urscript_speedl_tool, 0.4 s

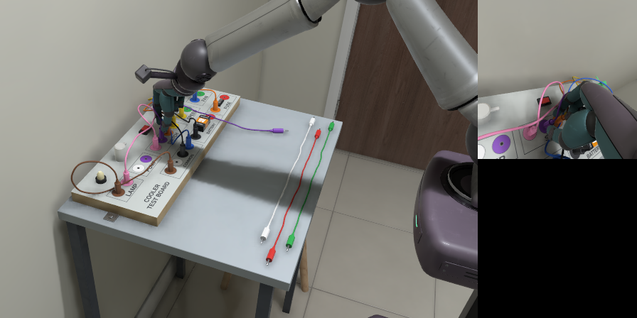R -131 642 947, -12 99 -6, -44 0 90, 7, tips 15 31 124, 15 63 125, 6 44 75, -10 40 66, -22 39 59. Base. Camera 1534, 4 61 79, 100 -7 0

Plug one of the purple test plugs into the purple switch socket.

speedl(in_tool([0.001, 0.003, 0.002, 0.00, 0.00, 0.00]), a=5)
rq_move(252)
set_thumb([0.001, 0.011, -0.001])
set_index([0.000, -0.012, 0.000])
set_middle([0.000, 0.000, 0.000])
set_ring([0.000, 0.000, 0.000])
set_little([0.000, 0.000, 0.000])
set_base([0.000, 0.000, 0.000])
